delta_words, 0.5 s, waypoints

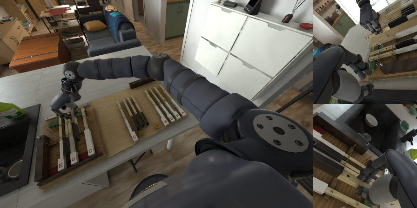R -385 451 287, -3 100 -2, -89 -3 -45, 6, tips 15 36 124, 24 56 126, 6 58 125, -10 42 56, -22 42 51. L -626 369 73, 17 96 24, -55 29 -78, 14, tips 15 -32 124, 23 -61 125, 6 -61 125, -10 -40 66, -21 -39 59. Base. Camera 1499, 0 79 62, 100 0 0

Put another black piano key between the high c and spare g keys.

R left 14 down 42 near 6 tipaway 1 close 6t502515494i498493498m499493497r500500500l500500500 L right 1 up 1 away 1 close 1t500499500i500500500m500500500r500500500l501500500 B500500500
